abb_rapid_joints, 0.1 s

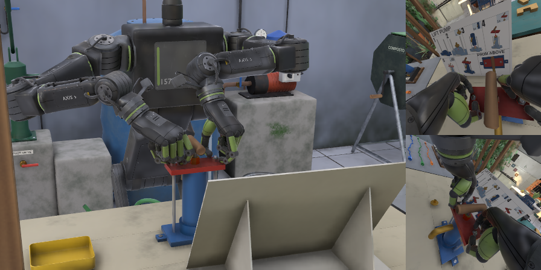R joints 67 53 -60 101 84 -58 3, 528 -164 179, 2 20 -98, 74 65 15, 8, tips 17 31 105, 18 64 108, 6 44 64, -10 42 56, -22 41 51. L joints 95 4 -93 84 63 -89 111, 531 -66 180, -2 -20 -98, -88 -46 11, 11, tips 18 -28 107, 19 -65 107, 6 -44 67, -10 -41 59, -22 -40 54. Torso joints 403. Base. Camera 1591 -519 612, -89 35 -30, 36 93 1
T_ROB_R: MoveAbsJ [66.7,52.7,-59.5,101.1,84.1,-58.1,3.0], vmax, fine, tool0;
T_ROB_R: g_MoveTo 8.1;
T_ROB_R: Set_thumb [16.8,30.8,105.5];
T_ROB_R: Set_index [17.5,63.5,108.5];
T_ROB_R: Set_middle [6.5,44.4,63.5];
T_ROB_R: Set_ring [-10.0,41.6,56.0];
T_ROB_R: Set_little [-21.8,41.5,51.0];
T_ROB_L: MoveAbsJ [94.9,4.4,-92.6,83.6,62.9,-89.4,110.8], vmax, fine, tool0;
T_ROB_L: g_MoveTo 10.6;
T_ROB_L: Set_thumb [18.3,-28.5,106.7];
T_ROB_L: Set_index [18.7,-64.5,107.5];
T_ROB_L: Set_middle [6.3,-43.6,67.5];
T_ROB_L: Set_ring [-10.0,-41.2,59.0];
T_ROB_L: Set_little [-21.7,-40.5,53.7];
Set_torso [403.5];
Set_base [0.0,0.0,0.0];

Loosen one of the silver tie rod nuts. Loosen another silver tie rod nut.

T_ROB_R: MoveAbsJ [67.5,53.1,-61.2,106.1,71.8,-60.1,24.8], vmax, fine, tool0;
T_ROB_R: g_MoveTo 10.9;
T_ROB_R: Set_thumb [16.8,28.2,105.6];
T_ROB_R: Set_index [17.2,63.7,108.4];
T_ROB_R: Set_middle [6.5,44.4,63.4];
T_ROB_R: Set_ring [-10.0,41.7,56.2];
T_ROB_R: Set_little [-21.4,41.5,51.0];
T_ROB_L: MoveAbsJ [94.2,13.2,-93.4,92.3,58.9,-72.1,89.6], vmax, fine, tool0;
T_ROB_L: g_MoveTo 9.6;
T_ROB_L: Set_thumb [17.9,-29.2,106.7];
T_ROB_L: Set_index [18.7,-65.3,107.5];
T_ROB_L: Set_middle [6.3,-43.6,72.9];
T_ROB_L: Set_ring [-9.9,-40.3,64.0];
T_ROB_L: Set_little [-21.0,-39.0,58.4];
Set_base [-0.1,0.1,0.0];
